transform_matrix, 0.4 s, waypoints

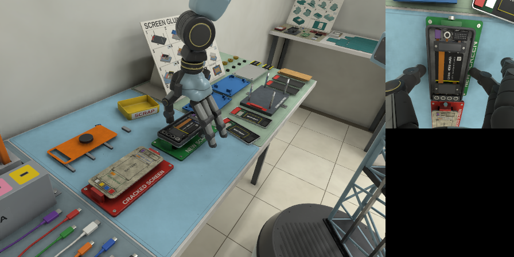R 666 -107 847, -1 0 -100, -79 62 1, 94, tips 0 -64 176, 30 110 169, 0 53 178, -30 108 170. Camera 740 554 1285, -12 -82 -56, -99 7 10
matrix: -0.617 -0.787 -0.013 0.666 -0.787 0.617 0.002 -0.107 0.006 0.011 -1.000 0.847; gripper: 0.094; thumb: 0.000 -0.064 0.176; index: 0.030 0.110 0.169; middle: 0.000 0.053 0.178; ring: -0.030 0.108 0.170

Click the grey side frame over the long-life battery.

matrix: -0.617 -0.787 -0.012 0.666 -0.787 0.617 0.002 -0.107 0.006 0.011 -1.000 0.863; gripper: 0.104; thumb: 0.000 -0.069 0.176; index: 0.030 0.124 0.158; middle: 0.000 0.057 0.178; ring: -0.030 0.124 0.157
